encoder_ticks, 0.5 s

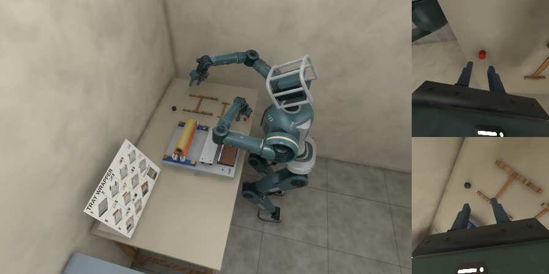R joints 111 33 -98 70 -90 78 82, 640 -218 220, 43 0 -90, -63 -71 -30, 48. L joints 92 -1 -95 102 -85 59 -10, 278 -176 55, -16 -41 -90, 93 -37 0, 34. Torso joints 287. Base. Camera 155 1038 1334, 20 -59 -78, -96 -27 -5
3310,2425,929,2849,1025,2941,2981,48,3095,2038,964,3212,1082,2716,1930,34,287,0,0,2048

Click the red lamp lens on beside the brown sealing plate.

3240,2372,912,2782,947,2805,2842,48,3058,2035,923,3201,1043,2687,1924,9,287,0,0,2048
